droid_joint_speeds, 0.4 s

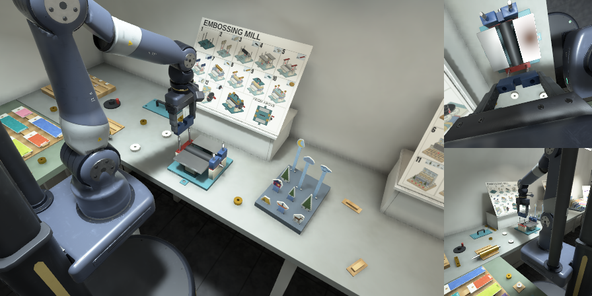R joints 10 9 109 0 62 80, 365 -53 155, 0 0 -100, -100 0 0, 83. Torso joints 454. Base. Camera -202 -535 702, 65 38 -66, 54 -84 5

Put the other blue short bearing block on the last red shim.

[-0.02, 0.01, 0.03, -0.02, -0.06, 0.00, 0.33, 0.000, 0.000, 0.000, 0.000]
